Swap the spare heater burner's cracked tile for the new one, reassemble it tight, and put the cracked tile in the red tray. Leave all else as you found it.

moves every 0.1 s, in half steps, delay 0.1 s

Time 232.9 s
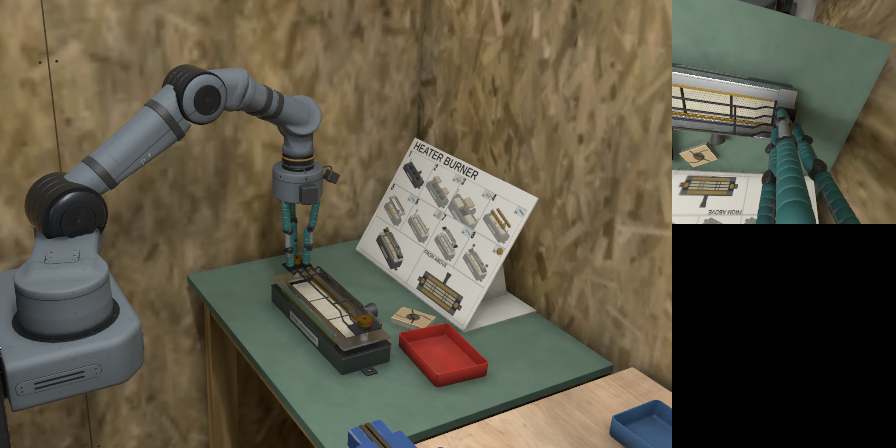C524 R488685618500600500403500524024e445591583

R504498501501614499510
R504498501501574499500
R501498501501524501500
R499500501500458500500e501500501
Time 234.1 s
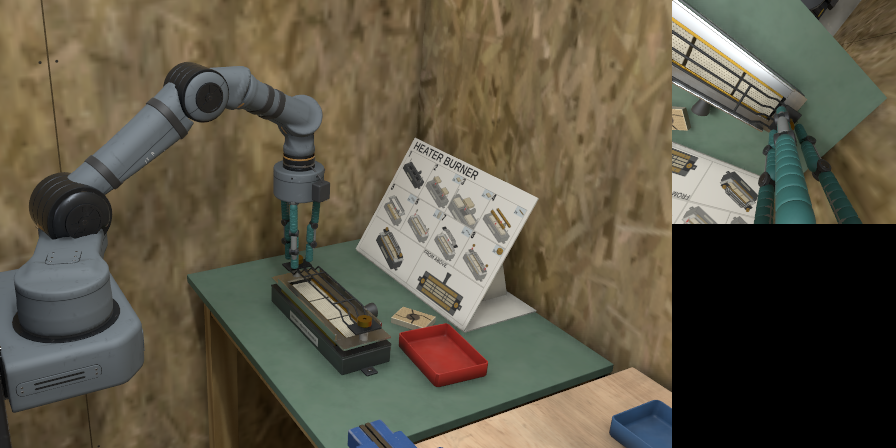C524 R488685618500600500410500457035e445590583

R501500499500380500500
R500500500500378500500
R500500500500380500500
R500500500500380500500e504494499
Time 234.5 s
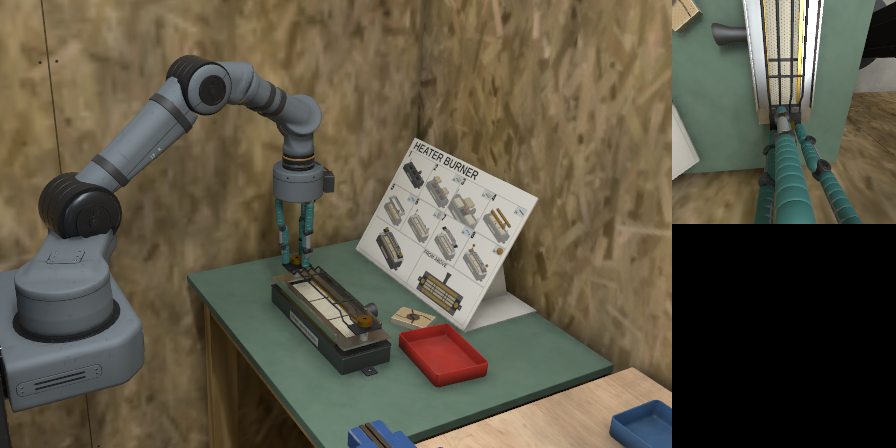C524 R488685618500600500478500403035e447587583

R500500500500382500500
R499500499500380500500
R500500500500380500500
R501500501500380500500
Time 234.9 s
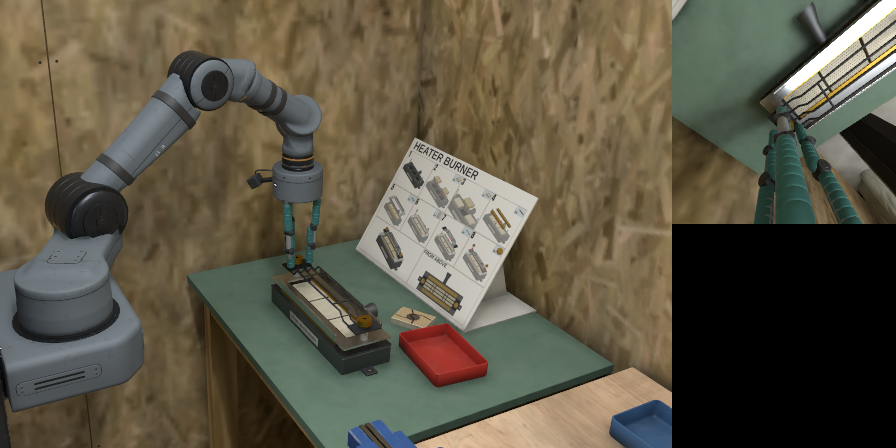C524 R488685618500600500562500422035e448585583

R500500500499380499500
R499500499499382499500
R500500500500380500500e507496499
R500500500499380501500
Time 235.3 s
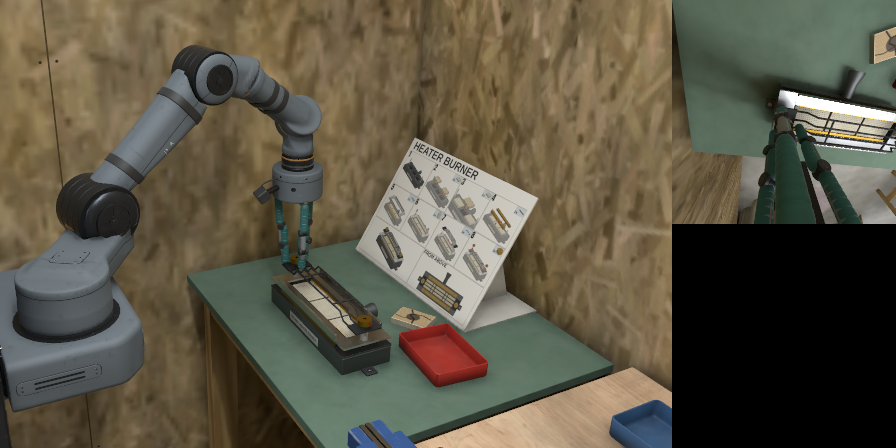C524 R488685618501600500600499500035e450582582

R500500500499386501481
R500500500500426500500
R500500500500470500500
R500500500500492500500
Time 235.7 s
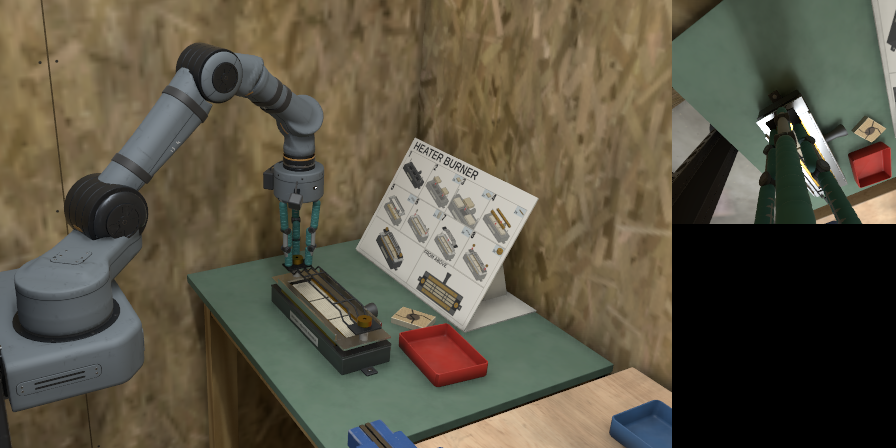C524 R488685618500600500573500569029e451581582

hold
hold
hold
hold
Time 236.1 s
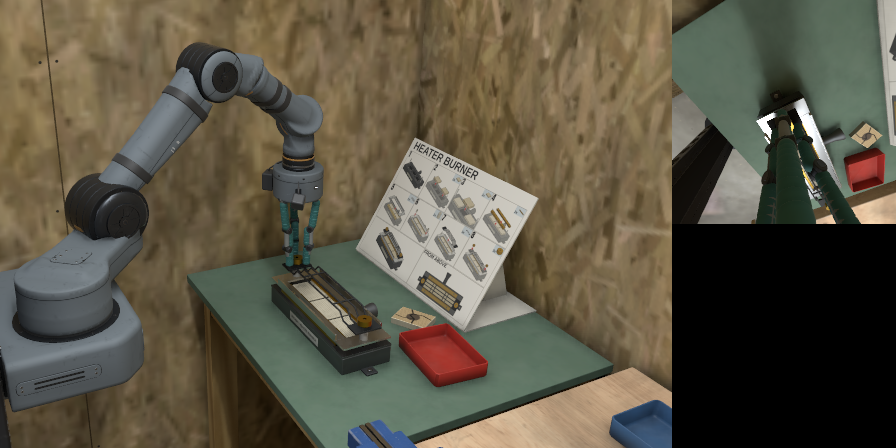C524 R488685618499600500570500572025e452581582

R503500500500550500500
R503498500500600500500
R503498500500622500500
R503498500500622500500e489512503
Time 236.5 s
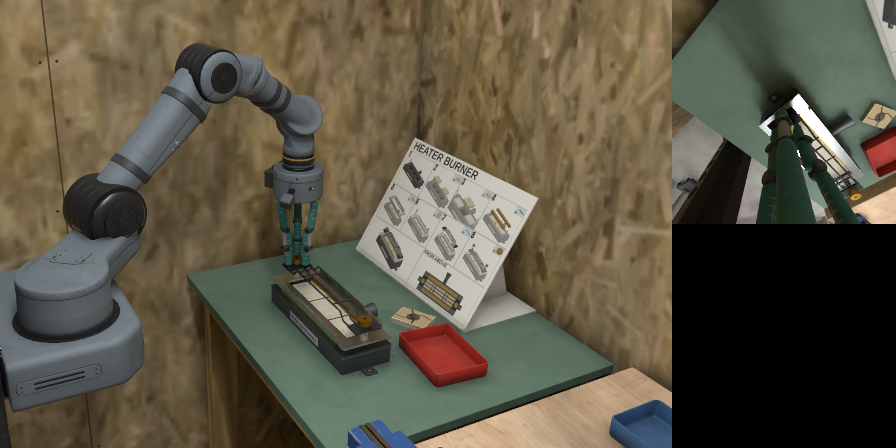C524 R488685618500600500590500543024e451582582

R503498500500622500500
R501498499500620500500
R501498499500618500500
R500498500500618500500
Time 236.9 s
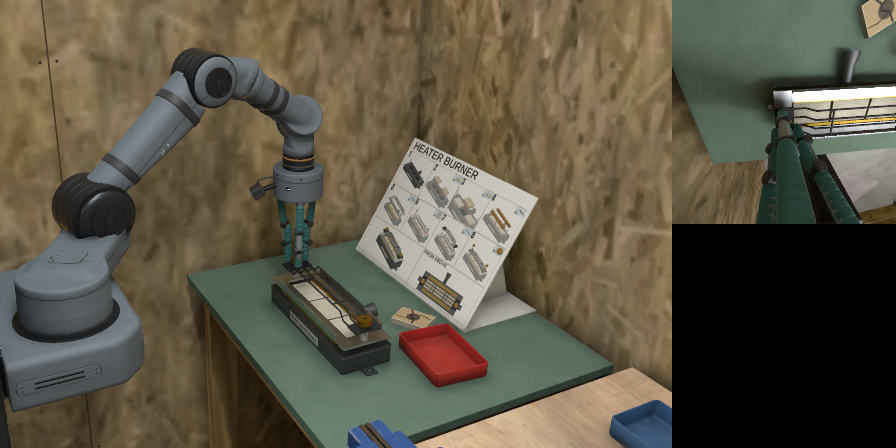C524 R488685618500600500589500455024e449584583

R501498501500620500500
R501498501501622501500
R501498501501620501500e492516500
R501498501501622501500
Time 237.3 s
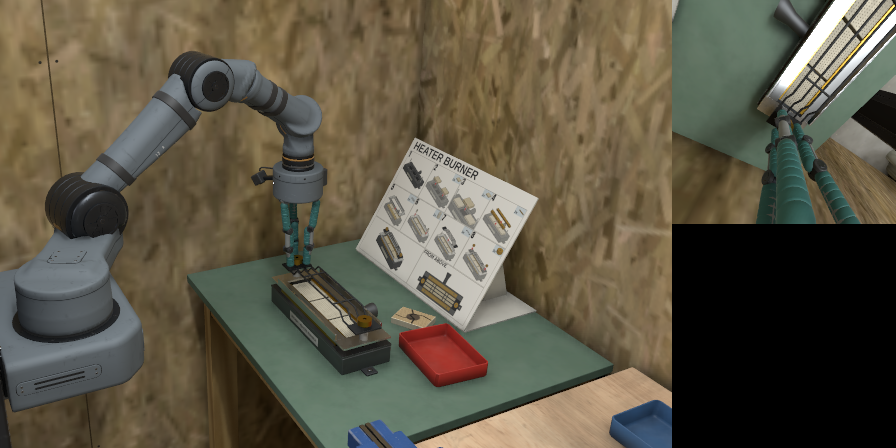C524 R488685618500600500521500402024e448586583

R501498501500620500500
R501498501500622500500
R501498501500620500500
R501498501500620500500
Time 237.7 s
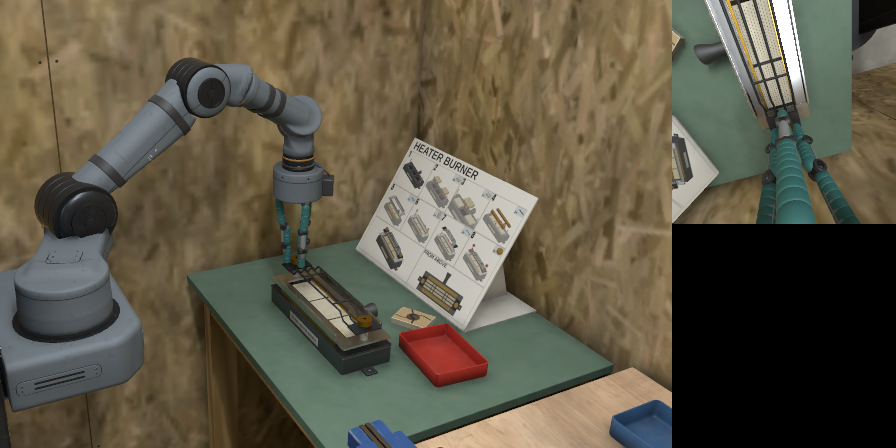C524 R488685618500600500436500423024e446588583

R501498501500620500500
R503498503500618500500e490516498
R503498503500620500500
R503498503501622499500
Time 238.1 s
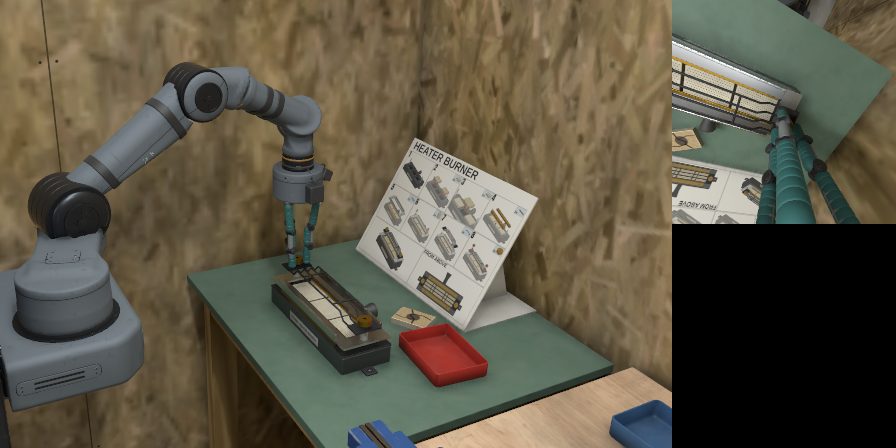C524 R488686618500600500400500501024e445591583

R504498501501620499500
R504498501501612499510
R504498501501574499500
R504498501501524499500
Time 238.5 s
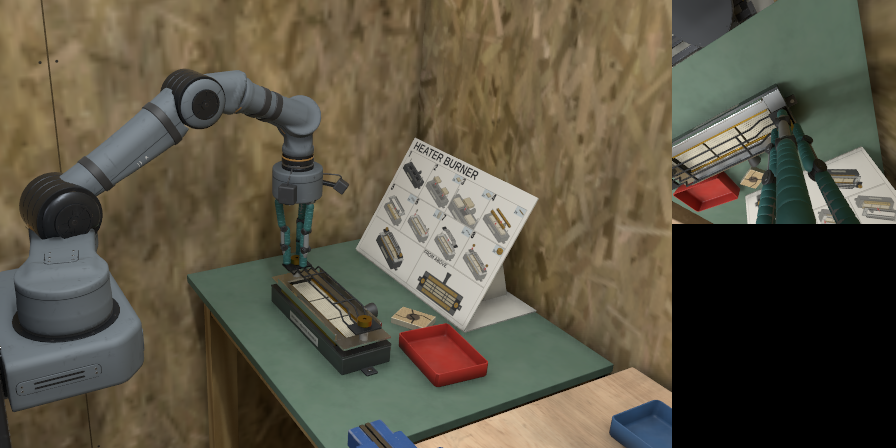C524 R488686618500600500437500578025e444593583

R500500500500458500500
R497500500500406500500
R499500501500384500500
R500502500500380500500e507494502
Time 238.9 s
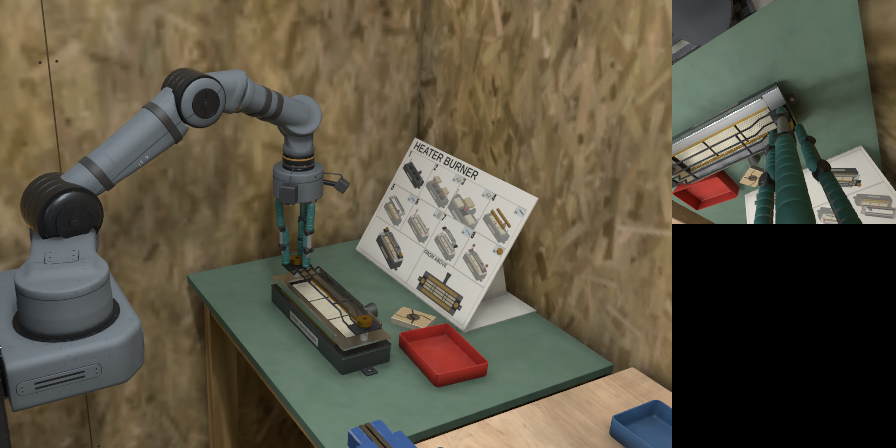C524 R488685618500600500422500563035e444592583

R500500500500380500500
R500500500500378500500
R500500500499380499500
R500500500500380500500
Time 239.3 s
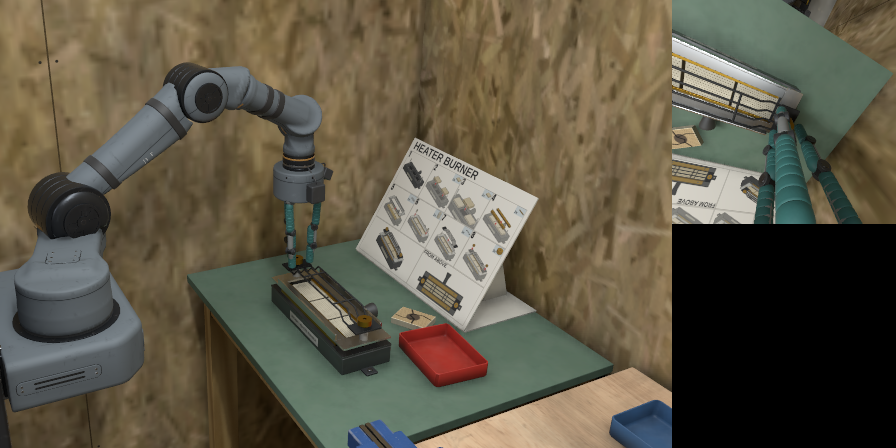C524 R488685618500600500403500478035e445590583

R500500500500378500500
R500500500500382500500e503496500
R500500500500380500500
R500500500500378500500
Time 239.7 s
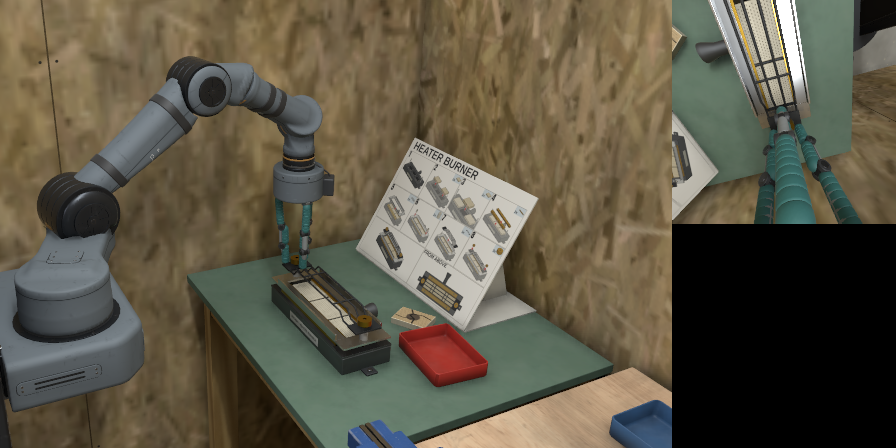C524 R488685618500600500456500410035e446588583

R500500500500380500500
R500500500500382500500
R500500500500380500500
R500500500500378500500
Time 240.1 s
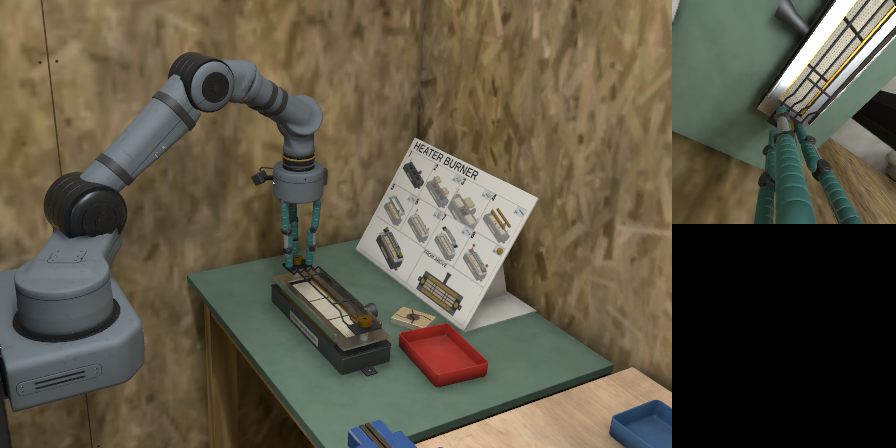C524 R488685618500600500543500410035e448585583

R500500500500378500500
R500500500500380500500e504494499
R499500499500380500500
R499500499500380500500
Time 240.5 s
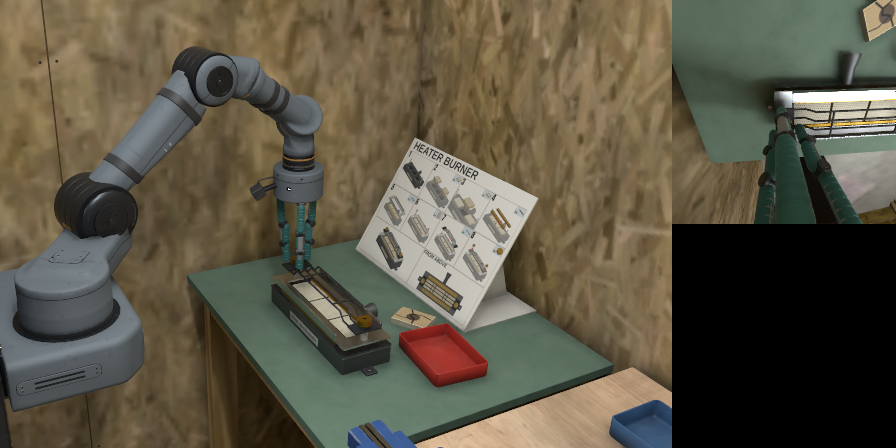C524 R488685618500600500598500478035e449583583

R500500500500378500500
R503500500500388500481
R500500500500428500500
R500500500500468500500
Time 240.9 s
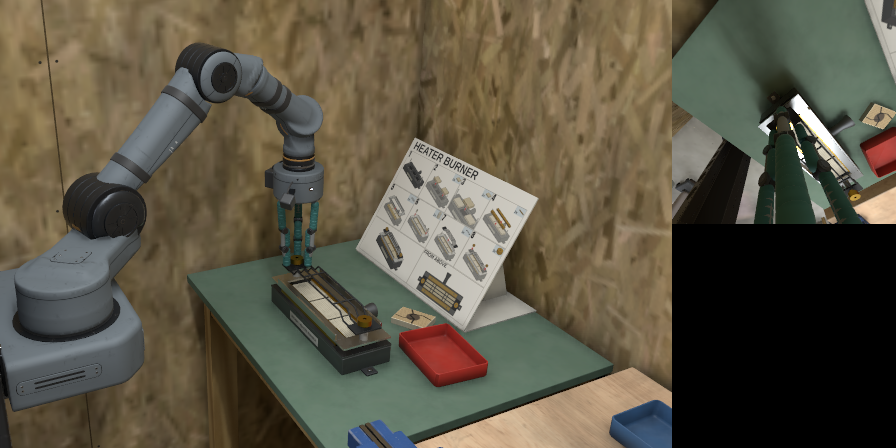C524 R488685618500600500580500560034e451581582

hold
hold
hold
hold
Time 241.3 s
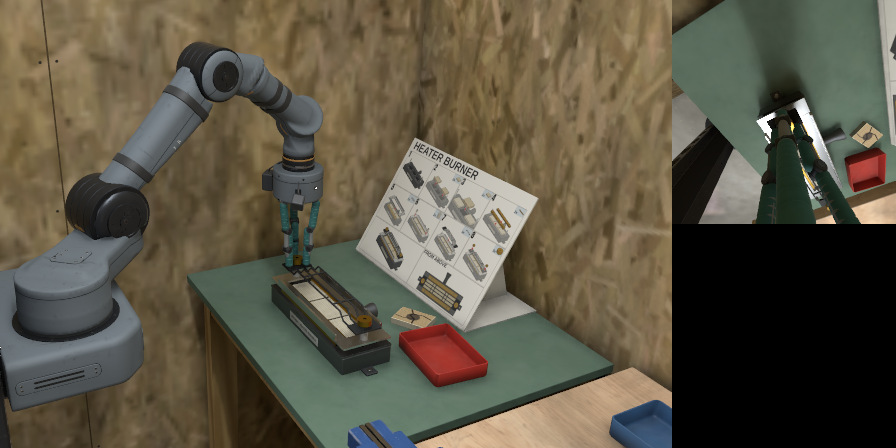C524 R488685618499600500570500571025e452581582

hold
R504498501500550500500
R504498501500600500500e487510501
R504498501500620500500
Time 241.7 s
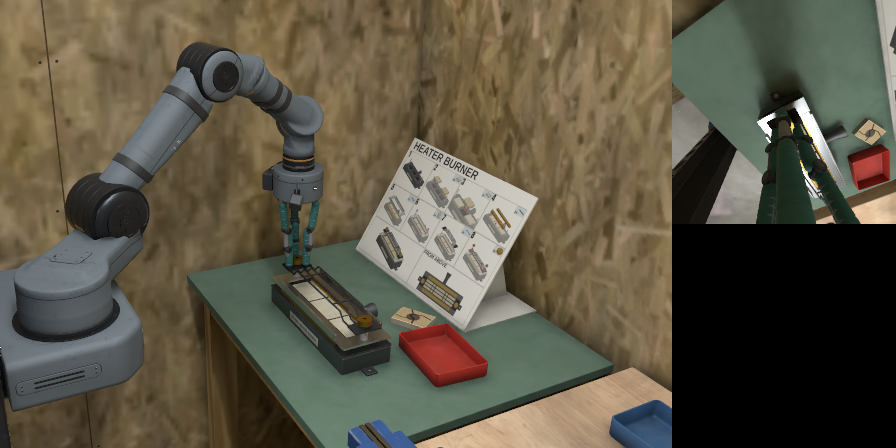C524 R488685618499600500579501561024e452581582

R503498500500622500500
R503498500500622500500
R503498500500622500500
R503498500500624500500
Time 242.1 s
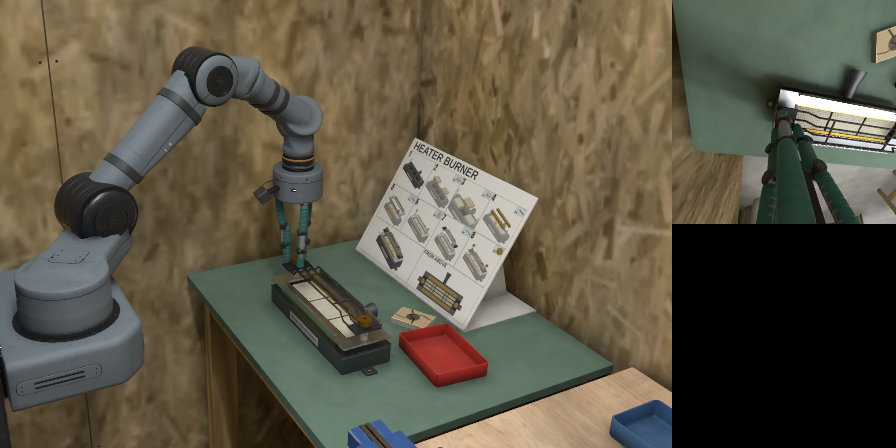C524 R488685618500600500597500478024e449583582

R503498500500622500500
R503498500500620500500e490514501
R503498500500620500500
R503498500501622501500
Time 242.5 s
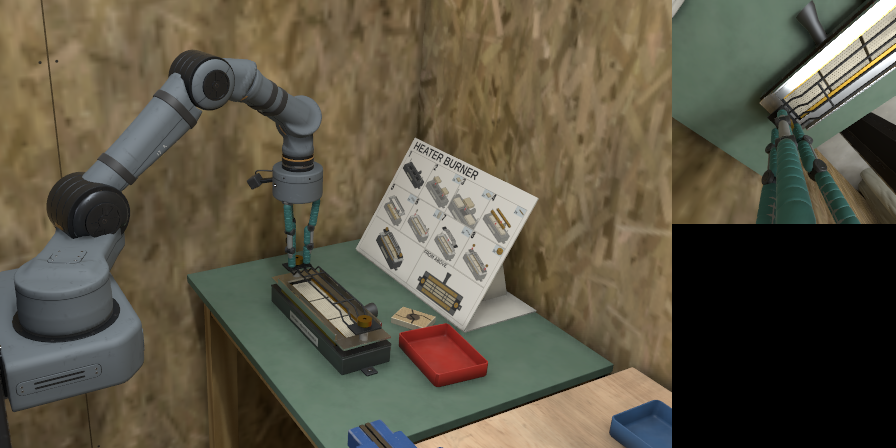C524 R488686618500600500543500410024e448585583

R503498500501620501500
R503498500501622501500
R503498500500624500500
R501498499500622500500e490514498
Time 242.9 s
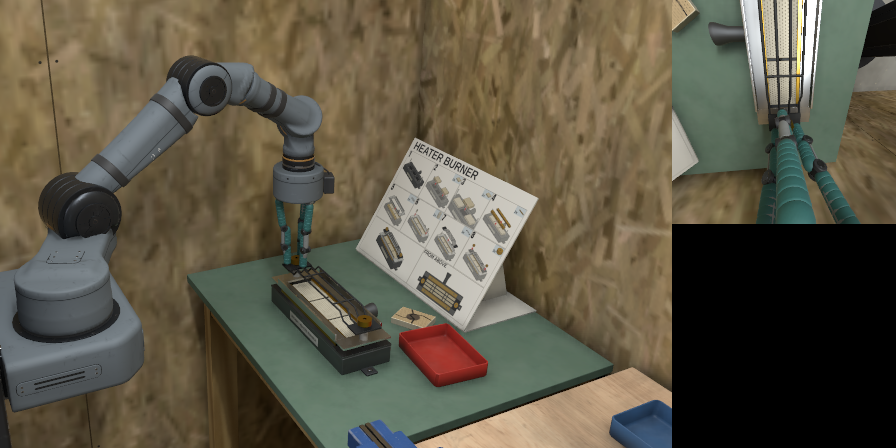C524 R488686618500600500456500410024e447588583

R501498501500622500500
R501498501500622500500
R501498501501624499500
R501498501501624499500
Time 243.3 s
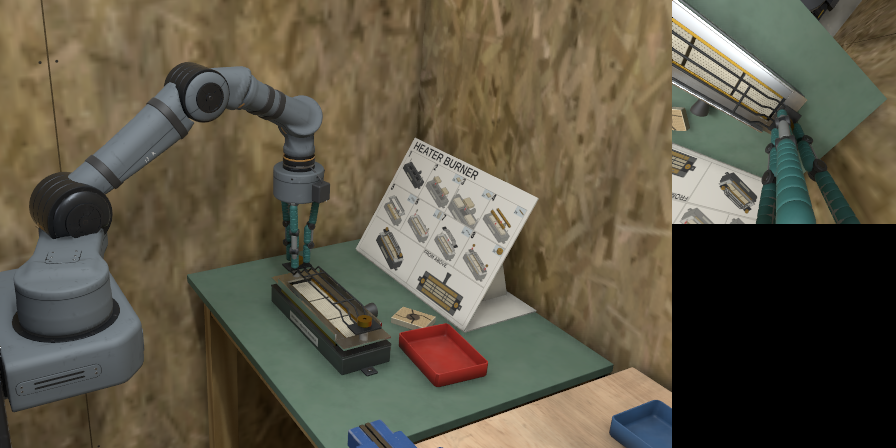C524 R488686618499600500403499477024e446590583

R501498501500628500500
R501498501501626501500e496518499
R504498501501618499500
R503498500500580500500
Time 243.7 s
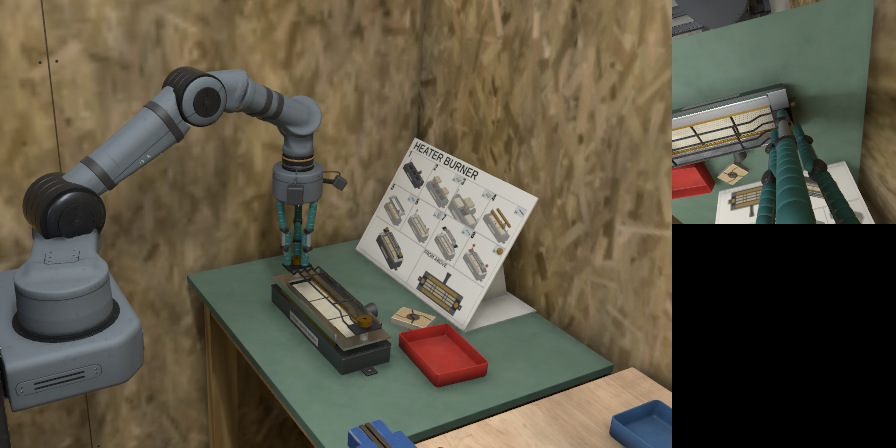C524 R488686618499600500420500561025e444593583

hold
hold
R501498501501504499500
hold
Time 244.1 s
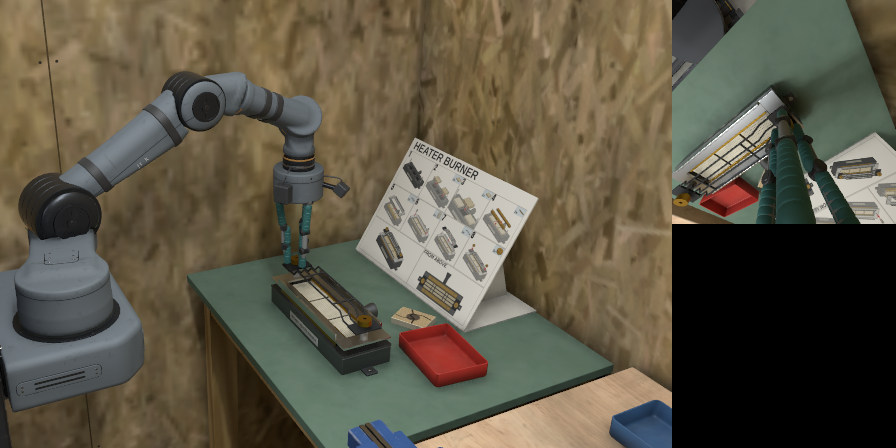C524 R488686618500600500445500584024e444594583

hold
R501498501500502500514
hold
hold
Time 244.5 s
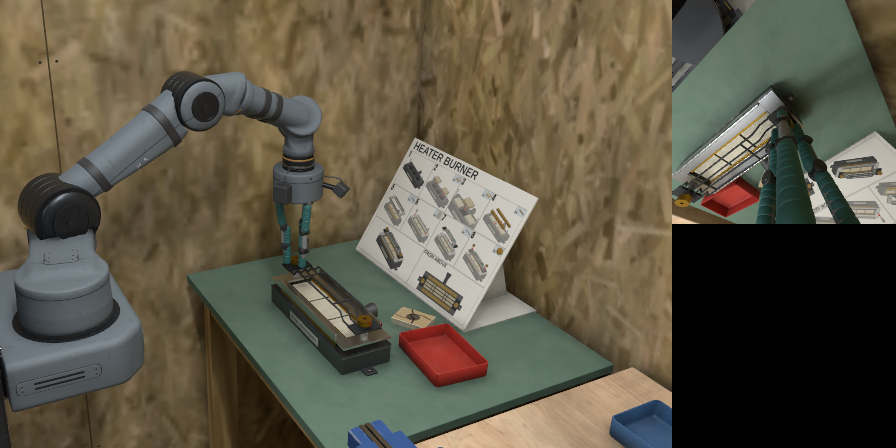C524 R488686618500600500446500584025e444594583

hold
hold
hold
R500498500
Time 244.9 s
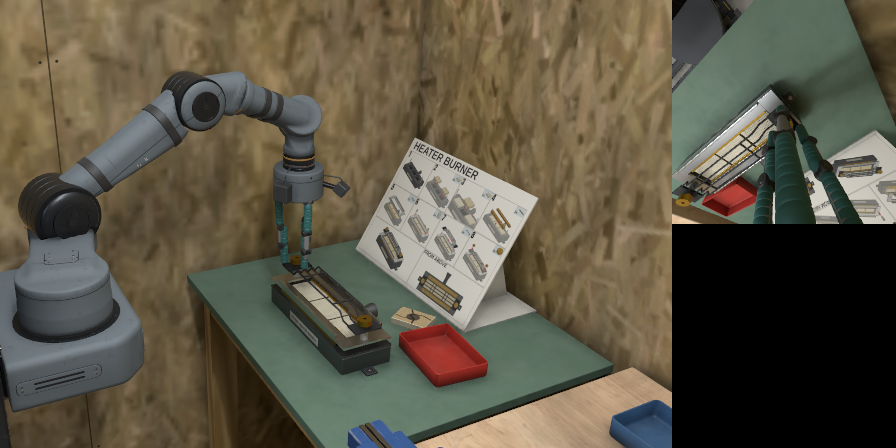C524 R488685618500600500447500585039e444594583

R500480500
R500464497500496500500
R506462486501474499500
R513470473500450500500
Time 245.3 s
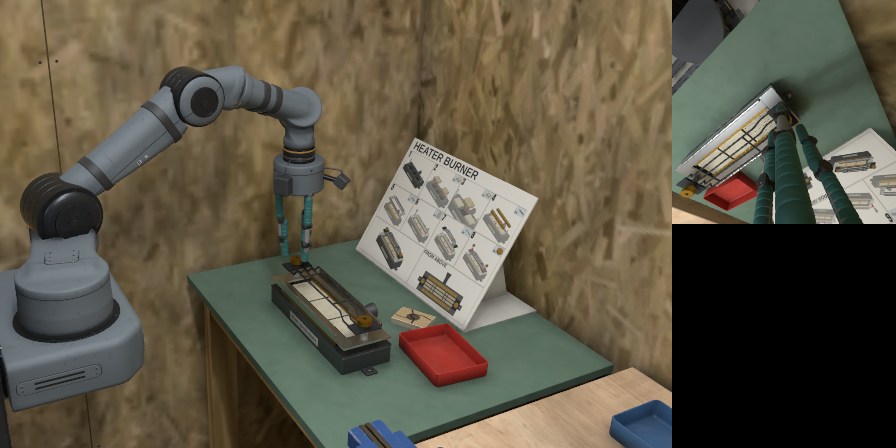C524 R488680617500600500444500583039e443592582

R520478461500424500500
R526486455500406500500
R528488448500396500500
R529490447499394499500
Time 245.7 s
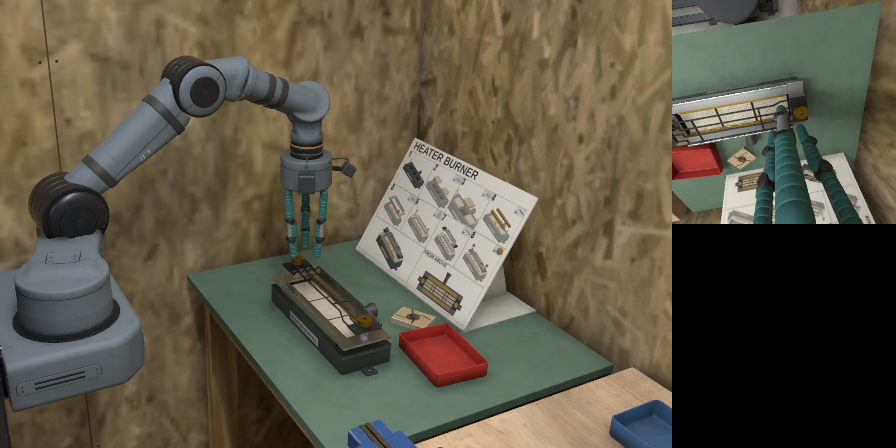C524 R493676609500600501407500537039e445586577

R528492448499394499500
R528494448497394500500e516492476
R528494448497394500500
R528496448500392500500
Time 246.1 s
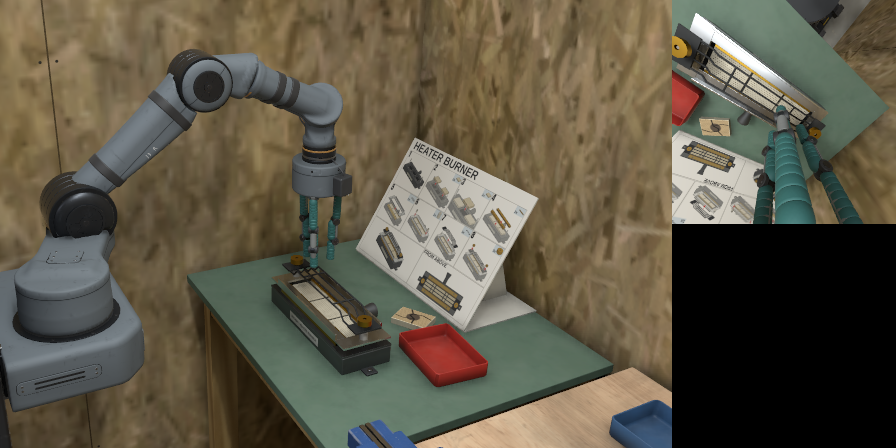C524 R500674598500600500409500459039e449582571

R529498447500394500500
R529498447499394499500
R528498448499394499500
R528498448500394500500
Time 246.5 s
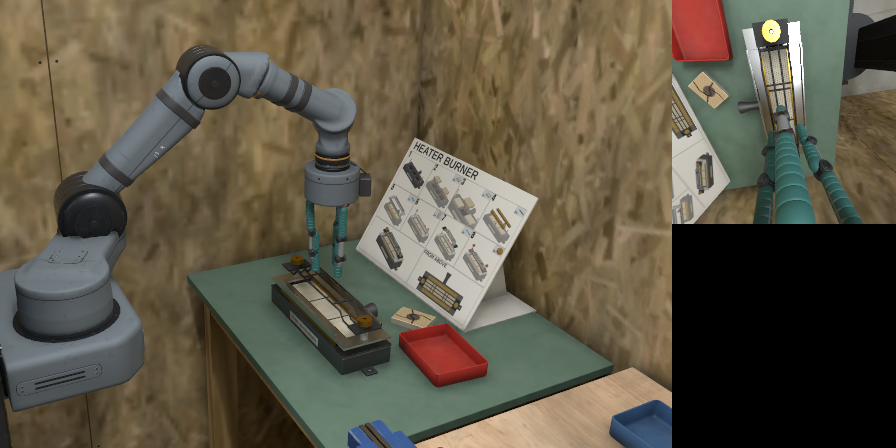C524 R506674586500600500465501406039e453579566

R528500445499392501500
R529502447497394500500
R528504448499394499500
R528504448500394500500e524500473
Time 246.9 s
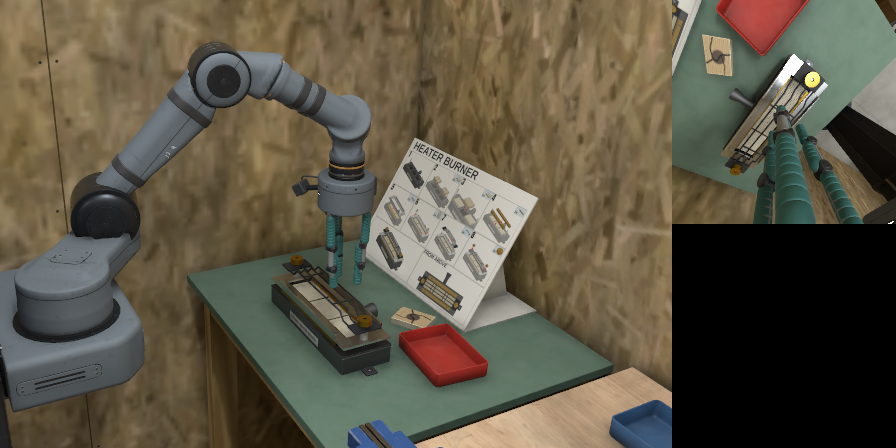C524 R512674575500600500542500409039e459577560

R529504447500392500500e524504473
R528506448500396500500
R526512452499402499500
R523516458499412499500
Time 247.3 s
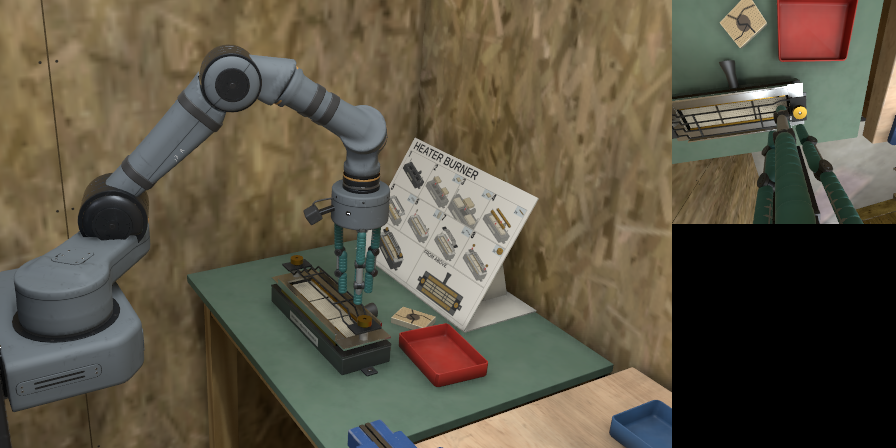C524 R518675564500600501594500466039e464577554

R516520471497438500500
R509522483499464501500
R504514493500486500500
hold
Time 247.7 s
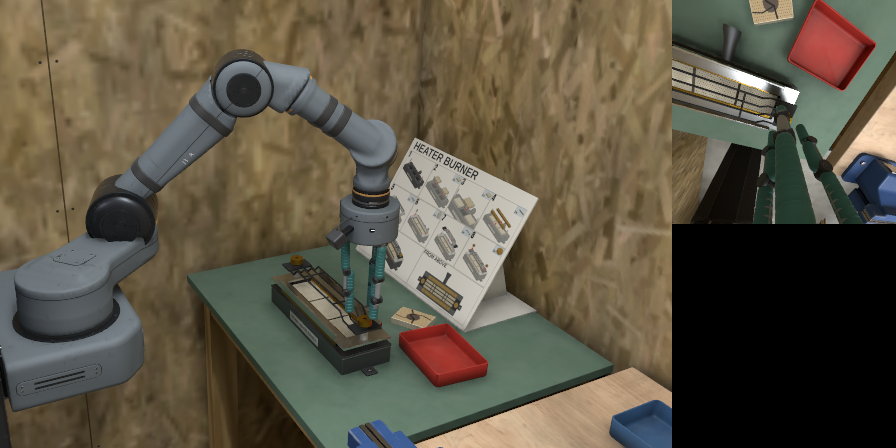C524 R521679558499600500600501506039e469578551

hold
R499500501
hold
hold
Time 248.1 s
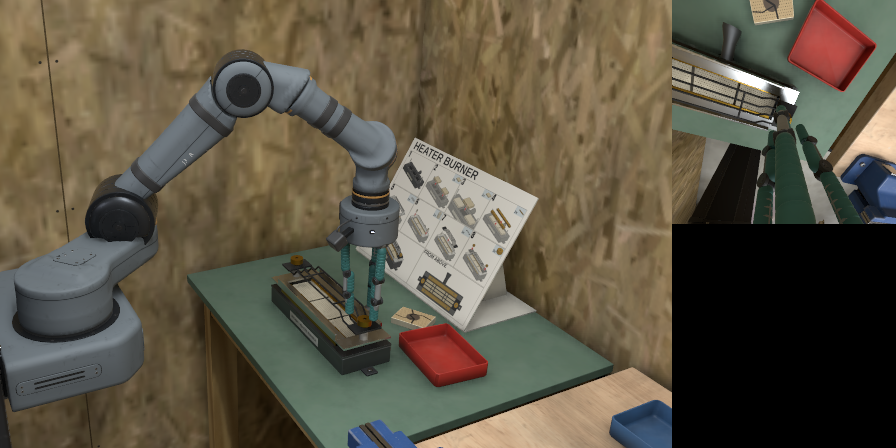C524 R521679558500600500600500506039e469578551

hold
R499508499
R500518500
R500524500
R500524500500500500477
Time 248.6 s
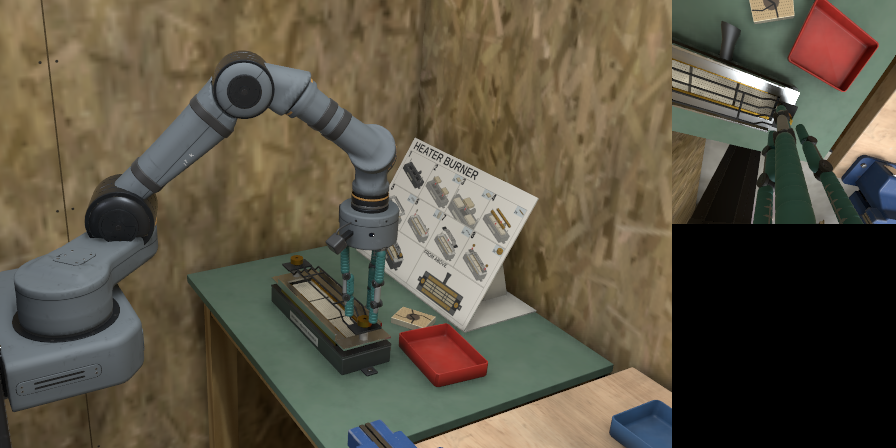C524 R521681558500600500600500506039e470578551

R500518500
R500510500
hold
hold
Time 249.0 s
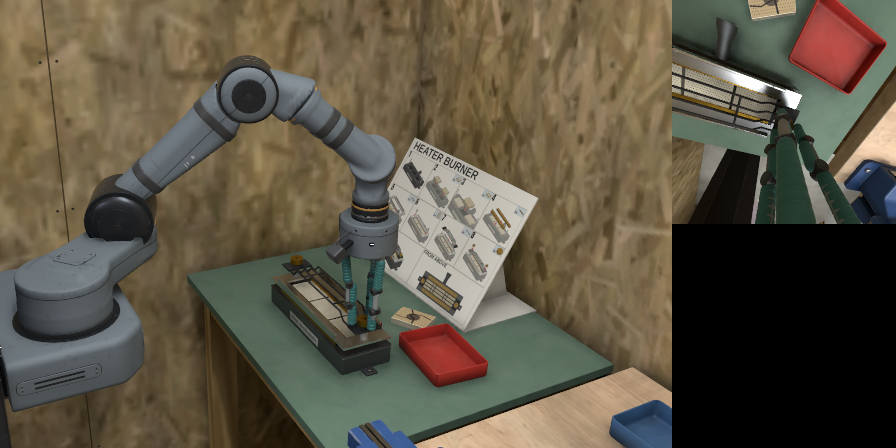C524 R521685558500600500600500506026e471580551

hold
hold
hold
hold
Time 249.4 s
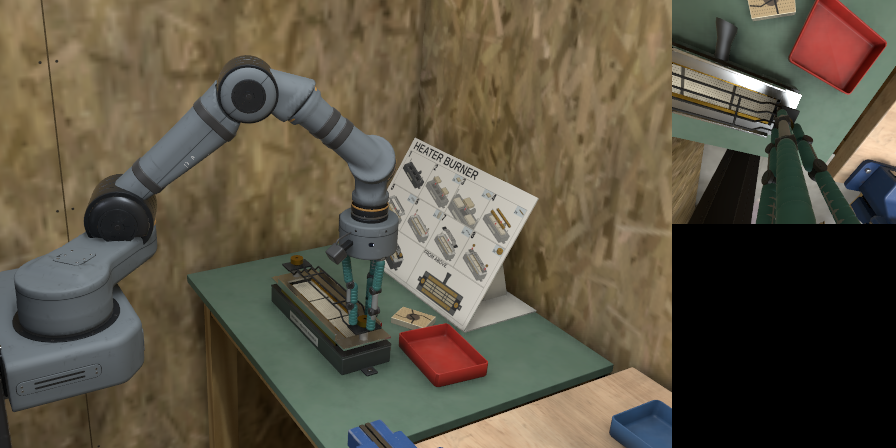C524 R521685558500600500600500506025e471580551

hold
R500500500500544500500
R500500500500590500500
R501500501500612500500
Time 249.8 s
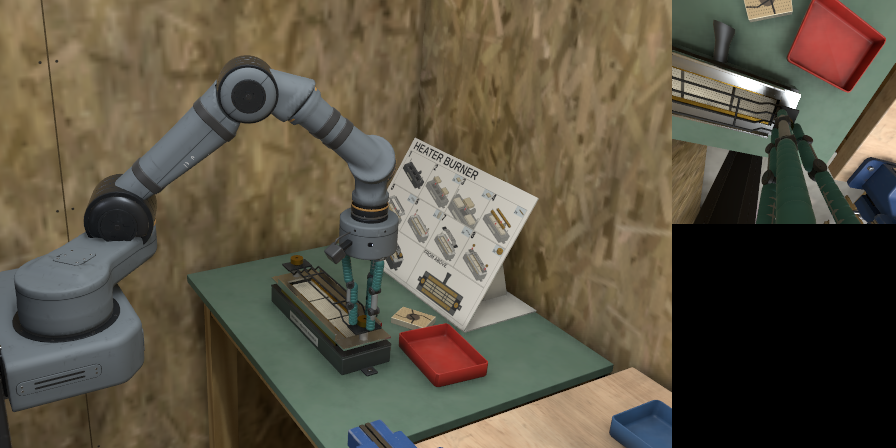C524 R521685558500600500600500494024e471580551

R503500500500612500500
R503500500500612500500
R501500499503612500500e492516500
R501500499503612500500
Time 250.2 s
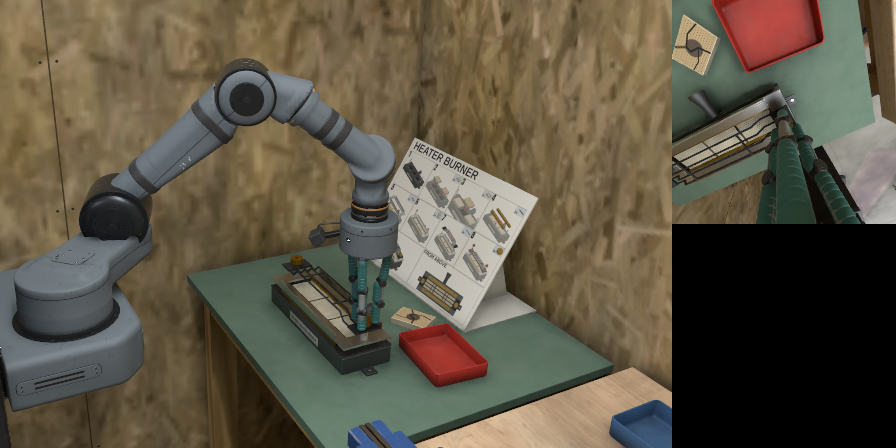C524 R521685558500600500563500423024e470581552

R501500499500612500500
R501500499500612500500
R501500499500612500500
R500500500500614500500
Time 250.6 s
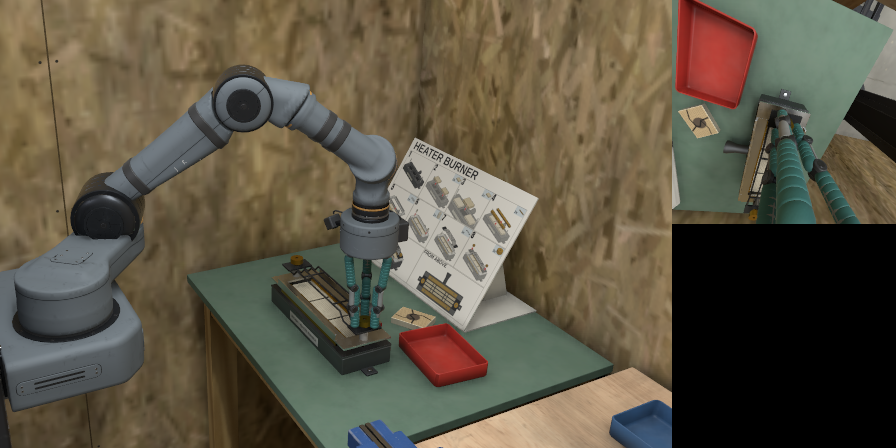C524 R521685558500600500487500401024e469584552

R500500500500614500500
R500500500500614500500
R500500500501614499500
R500500500501614499500
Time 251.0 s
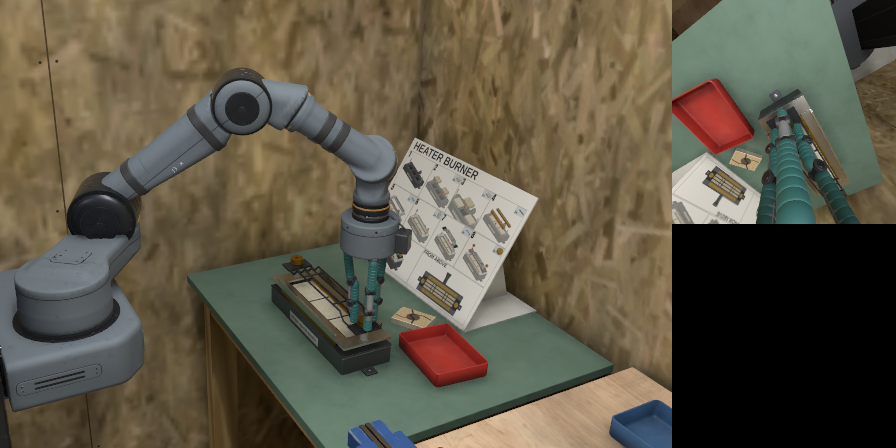C524 R521685558500600500418500443024e469585552

R500500500500614500500e493512501
R500500500501616501500
R500500500500616500500
R500500500500616500500
